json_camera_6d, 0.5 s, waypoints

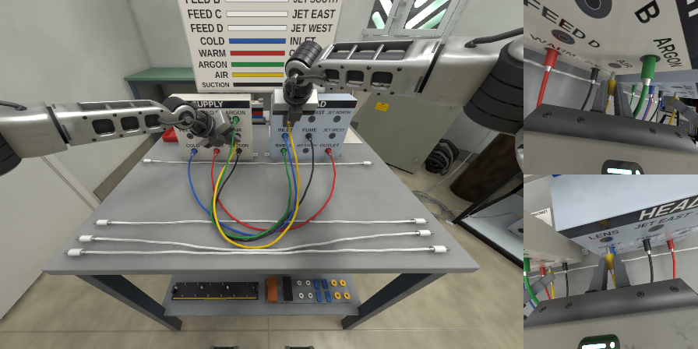R 84 -163 546, 0 26 97, 100 0 1, 13. L -92 -114 587, 48 13 87, 81 -45 -38, 13. Base. Head 0 40. Camera 404, 0 -76 -64
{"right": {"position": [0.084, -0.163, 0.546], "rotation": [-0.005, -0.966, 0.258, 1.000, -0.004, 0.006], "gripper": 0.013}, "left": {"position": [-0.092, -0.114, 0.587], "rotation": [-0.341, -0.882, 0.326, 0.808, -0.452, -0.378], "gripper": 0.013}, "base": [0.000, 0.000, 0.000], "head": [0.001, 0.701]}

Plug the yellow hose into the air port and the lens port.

{"right": {"position": [0.084, -0.171, 0.556], "rotation": [-0.005, -0.966, 0.259, 1.000, -0.003, 0.005], "gripper": 0.001}, "left": {"position": [-0.092, -0.123, 0.597], "rotation": [-0.341, -0.882, 0.326, 0.808, -0.453, -0.378], "gripper": 0.000}, "base": [0.000, 0.000, 0.000], "head": [0.001, 0.700]}
